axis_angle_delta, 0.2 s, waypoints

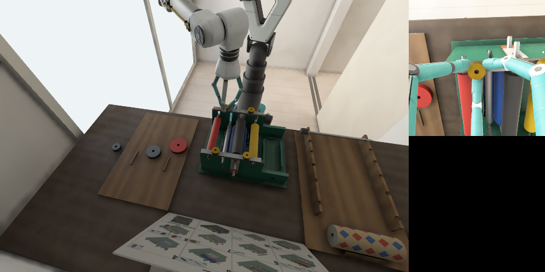R 566 36 146, 0 0 -100, 29 96 0, 20, tips 0 -16 199, 14 8 199, -14 8 199. Base. Camera 1083 241 644, -54 -32 -77, -47 88 -4

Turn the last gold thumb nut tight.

position: 0.1 0.0 0.0; rotation: 0.01 0.01 1.00 6.5; gripper: 2.1; thumb: 0.0 -0.1 0.0; index: 0.1 0.1 0.0; middle: -0.1 0.0 0.0
base: 0.0 0.0 0.0
